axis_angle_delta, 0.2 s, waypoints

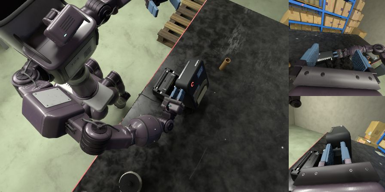R 663 131 258, -10 98 15, 88 2 47, 23. L 463 291 543, 89 -46 -7, -45 -89 12, 94. Camera 721 -281 1140, -20 32 -93, 84 54 0

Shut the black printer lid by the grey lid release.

right position: -3.1 0.0 -1.4; rotation: 0.04 -1.00 0.00 9.9; gripper: 0.0
left position: 0.0 0.0 0.0
